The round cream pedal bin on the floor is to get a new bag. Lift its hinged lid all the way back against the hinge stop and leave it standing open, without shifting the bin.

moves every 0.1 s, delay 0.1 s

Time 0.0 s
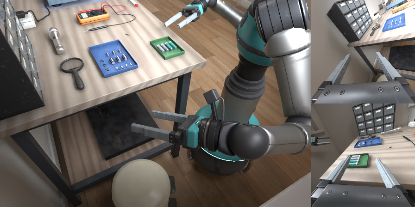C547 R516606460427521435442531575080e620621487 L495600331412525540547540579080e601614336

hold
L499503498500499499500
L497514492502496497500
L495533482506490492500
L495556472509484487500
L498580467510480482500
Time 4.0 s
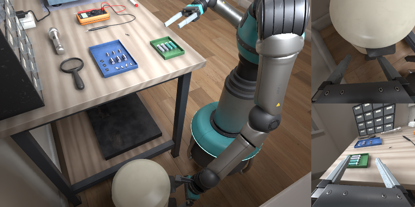C547 R516606460427521435442531575080e620621487 L522727326454589498495500600080e586626355

L494453500498502500500e529494505
L489447499497502499500e523494502
L484446498496503499500
L479447497496504499500
L473450497496506499500
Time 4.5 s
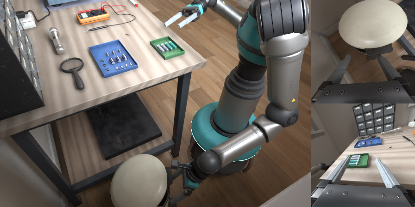C547 R516606460427521435442531575080e620621487 L517701326456589495501506600080e599623357

L469452497495506498500
L465454497494507498500
L462457497494507498500e466505491
L459460496494507498500
L456463496495508497500
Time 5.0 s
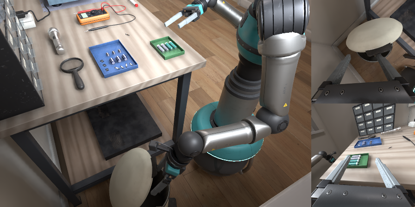C547 R516606460427521435442531575080e620621487 L498675324459591492515516598080e585625351

L453467495495508497500
L452470495495507497500
L452475495495506498500
L453480495496505498500e451485488
L458486496497504498500e456483491
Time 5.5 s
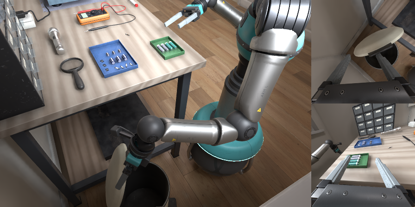C547 R516606460427521435442531575080e620621487 L475661322463592489528522593080e563622344

L463490496498504499500e462484496
L468493497499503499500e469486499
L473496497
L477497498499501500500
L481499498
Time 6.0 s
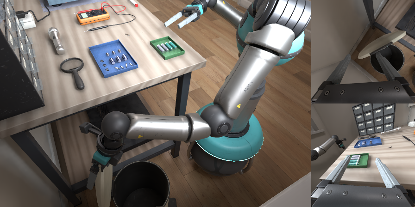C547 R516606460427521435442531575080e620621487 L457657320465593489533524591080e543613341

L484500498
L486500499
L490500500
L494500500
hold
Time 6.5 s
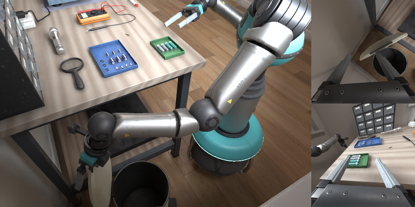C547 R516606460427521435442531575080e620621487 L449657319465593488534524591080e535608342

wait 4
L500501500
hold
hold
hold
L507497501
L516492503
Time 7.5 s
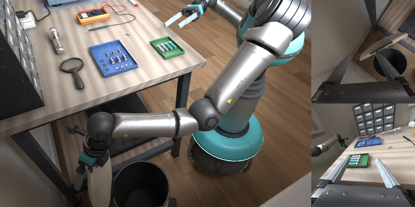C547 R516606460427521435442531575080e620621487 L449657319464593488534524591080e535609342

L527483505
L534476506
L535472506
L532471505e521505490
L524477504
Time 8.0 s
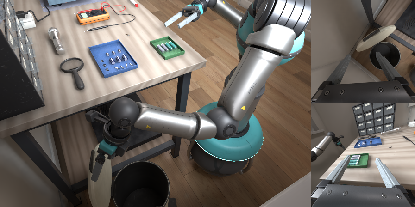C547 R516606460427521435442531575080e620621487 L467644322464592488533525591080e549615339

L515485502
L507493502
hold
hold
hold
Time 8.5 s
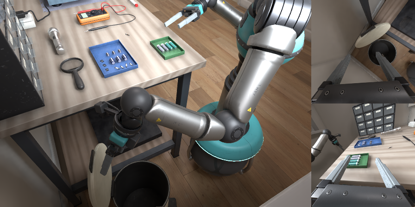C547 R516606460427521435442531575080e620621487 L471640323464593488534525591080e551615338

hold
hold
hold
hold
hold
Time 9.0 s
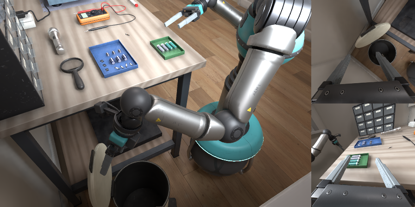C547 R516606460427521435442531575080e620621487 L471640323465593488534525591080e551615338

hold
hold
hold
hold
hold
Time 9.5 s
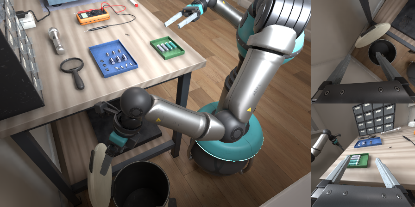C547 R516606460427521435442531575080e620621487 L471640323465593488534525591080e551615338

done
